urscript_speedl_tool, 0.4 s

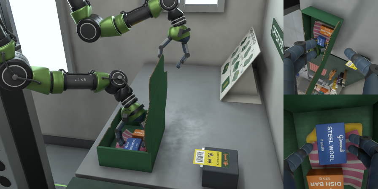R -65 670 880, -7 95 -30, -97 0 23, 67, tips 0 -43 145, 12 41 146, -12 41 146. L 95 440 1096, -32 89 -31, 95 31 -9, 53, tips 0 35 146, 12 -35 147, -12 -35 147. Base. Camera 724, -2 47 88, 100 5 0

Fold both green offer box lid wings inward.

speedl(in_tool([0.161, 0.014, -0.165, -0.29, -0.26, 0.25]), a=5) # right
rq_move(119) # right
set_thumb([0.000, 0.000, 0.000]) # right
set_index([0.000, 0.000, 0.000]) # right
set_middle([0.000, 0.000, 0.000]) # right
speedl(in_tool([0.000, 0.000, 0.000, 0.00, 0.00, 0.00]), a=5) # left
rq_move(187) # left
set_thumb([0.000, -0.003, 0.000]) # left
set_index([0.000, 0.002, 0.000]) # left
set_middle([0.000, 0.002, 0.000]) # left
set_base([0.000, 0.000, 0.000])
